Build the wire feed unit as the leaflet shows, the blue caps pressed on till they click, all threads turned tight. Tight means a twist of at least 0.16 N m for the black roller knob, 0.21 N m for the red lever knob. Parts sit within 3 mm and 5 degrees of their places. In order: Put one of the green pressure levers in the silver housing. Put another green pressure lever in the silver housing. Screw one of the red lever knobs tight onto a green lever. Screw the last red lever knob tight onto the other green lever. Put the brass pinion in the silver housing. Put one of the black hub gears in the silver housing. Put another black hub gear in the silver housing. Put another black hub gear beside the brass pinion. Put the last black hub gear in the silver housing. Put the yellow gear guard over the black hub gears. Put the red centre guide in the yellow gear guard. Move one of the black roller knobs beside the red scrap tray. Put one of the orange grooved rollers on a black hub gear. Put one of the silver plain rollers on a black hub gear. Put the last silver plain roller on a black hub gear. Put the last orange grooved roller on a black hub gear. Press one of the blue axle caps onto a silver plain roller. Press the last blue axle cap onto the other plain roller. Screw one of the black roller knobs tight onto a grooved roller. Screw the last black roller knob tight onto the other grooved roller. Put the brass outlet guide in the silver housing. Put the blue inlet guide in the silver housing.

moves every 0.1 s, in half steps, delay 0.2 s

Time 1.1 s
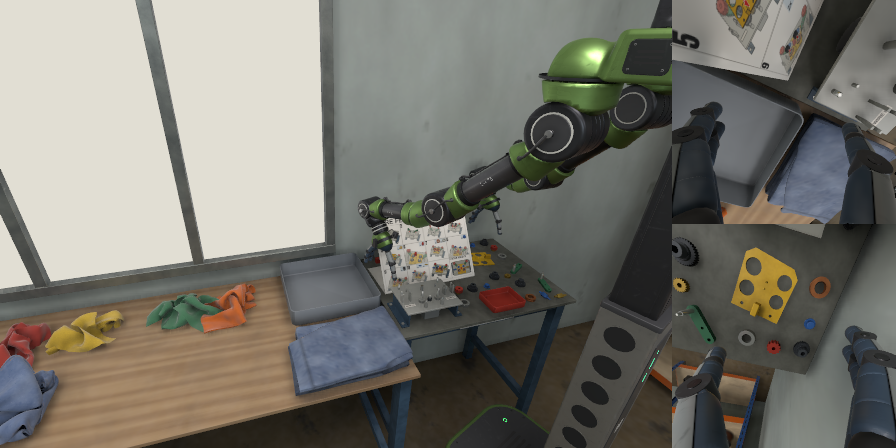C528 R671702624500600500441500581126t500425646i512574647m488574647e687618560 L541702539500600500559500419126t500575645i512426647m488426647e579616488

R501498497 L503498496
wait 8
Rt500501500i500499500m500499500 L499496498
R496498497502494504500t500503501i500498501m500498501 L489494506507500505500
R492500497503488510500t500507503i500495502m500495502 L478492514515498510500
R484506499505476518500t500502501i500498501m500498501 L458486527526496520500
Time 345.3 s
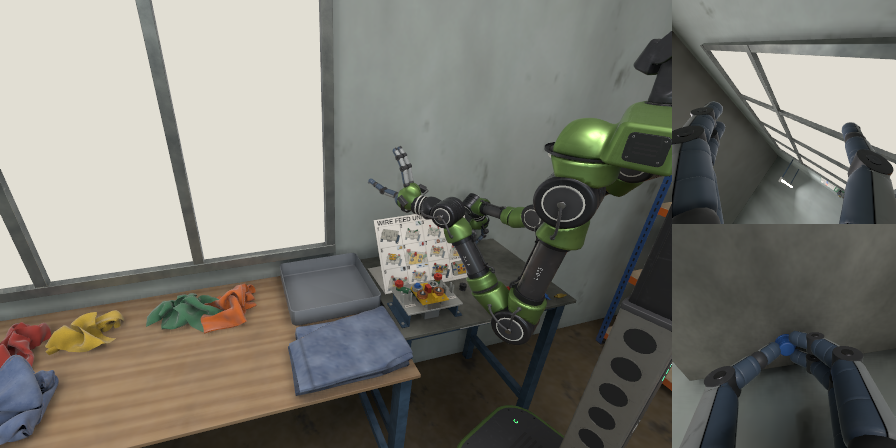C528 R667730638495599509402497480009t500488644i512514647m488513647e691657553 L537595515441438553454579541126t500575645i512426647m488426647e622679439

R489388418505524504500t500508497i500491496m500490496
R484410388509528509500t500509497i500490496
R482438372520524517500
R482454363529516525500
R483460351537516537500
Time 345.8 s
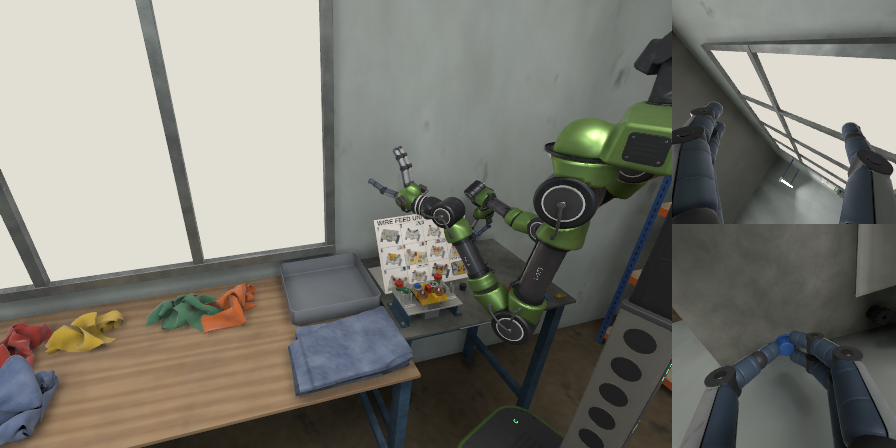C528 R664711623492598516400493493009t500487645i512514647m488513647e694666539 L537595514441438553454579541126t500575645i512426647m488426647e622679439

R483460339539522549500
R479460330535534563500
R473460324525548573500
R464462327509562581500
R454464330493572585500
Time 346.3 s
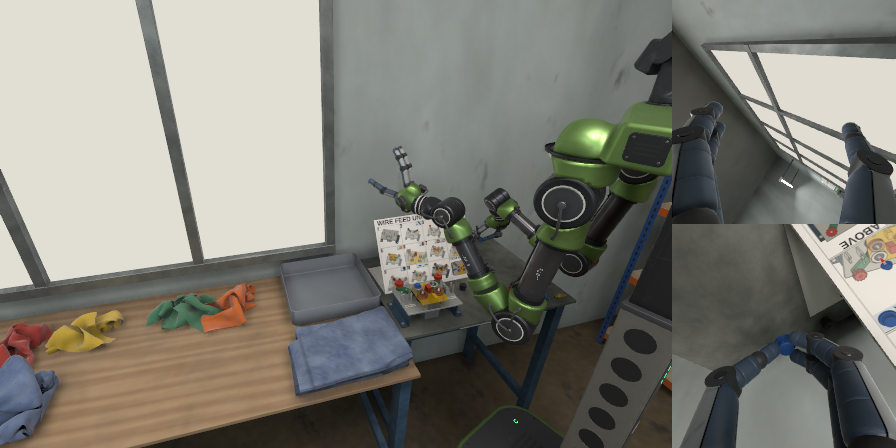C528 R659703593468584544408462505009t500487645i512514647m488513647e711679506 L537595514441438553454579541126t500575645i512426647m488426647e622679439

R444470342474580584500
R435474351459586578500
R425480365443588568500
R415484373430590557500
R401490380420588542500
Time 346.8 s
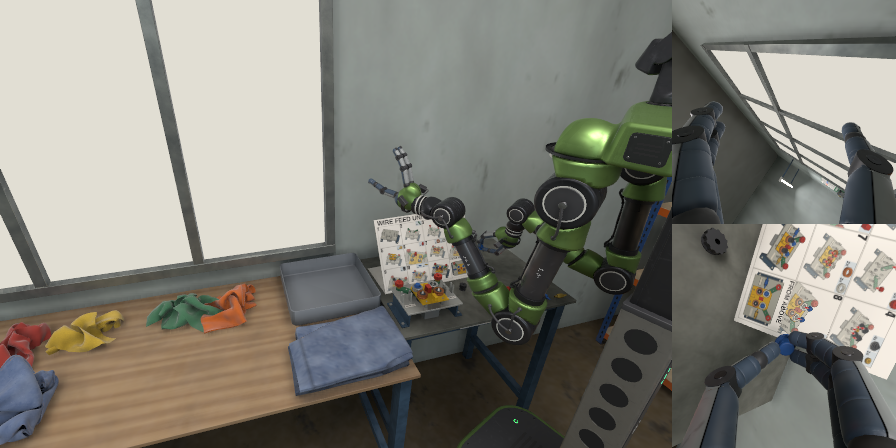C528 R646696563455568557456427552009t500487645i512514647m488513647e726679491 L537595514441438553454579541126t500575645i512426647m488426647e622679439

R386494386412586526500
R369500392409578507500
R356502397413572489500
R345506403422560471500
R343506406434550456500
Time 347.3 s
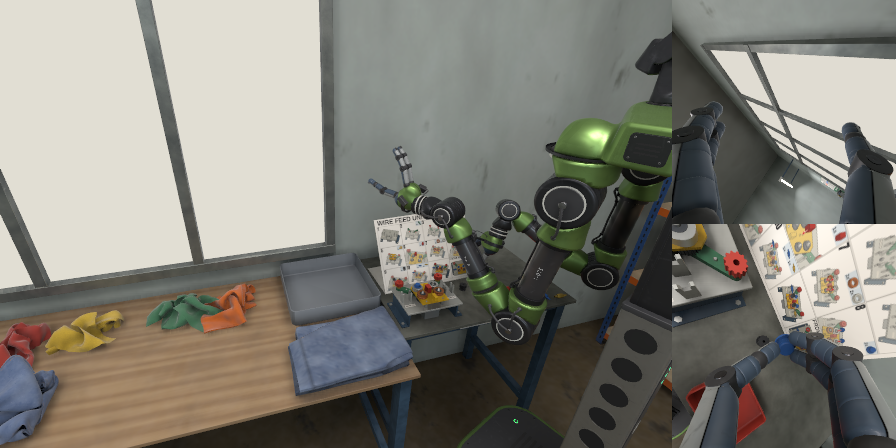C528 R623696542470588537511464593009t500487645i512514647m488513647e710679502 L537595514441438553454579541126t500575645i512426647m488426647e621679439

R348508413450536447500
R363508420466524448500
R393512434479514457500
R424518450489508470500
R456524469495506482500
